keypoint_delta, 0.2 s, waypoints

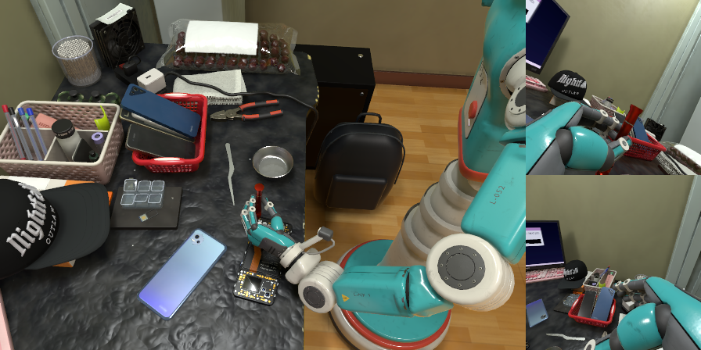R 66 288 687, -17 61 -77, -98 -5 17, 63, tips 10 -8 81, 14 69 82, 3 70 83, -8 70 80, -19 69 68. L 6 539 354, -16 -4 99, 95 26 17, 6, tips 12 -25 81, 13 -42 84, 2 -40 83, -9 -39 81, -14 -26 40. Camera 632, 2 80 60, 100 -2 0

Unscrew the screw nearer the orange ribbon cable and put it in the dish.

R500500500499500500499500500 L501496502494499498505502500t499486494i500511497m500505498r500501500l501500500
